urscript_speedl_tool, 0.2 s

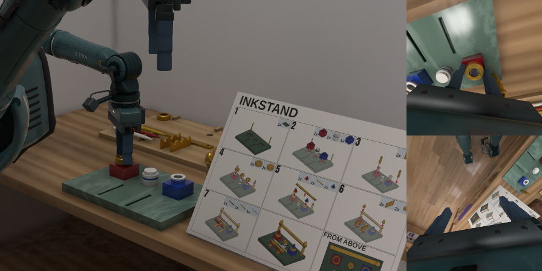R -61 211 1020, 0 100 0, -17 0 98, 110. L -166 543 1462, -1 100 -1, -38 0 93, 41. Base. Camera 613, 1 32 95, 100 -3 0

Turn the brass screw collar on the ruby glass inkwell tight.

speedl(in_tool([0.000, 0.000, 0.000, 0.00, 0.00, 0.00]), a=5) # right
rq_move(0) # right
speedl(in_tool([0.000, 0.000, 0.000, 0.00, -0.01, 1.98]), a=5) # left
rq_move(166) # left
set_base([0.000, 0.000, 0.00])
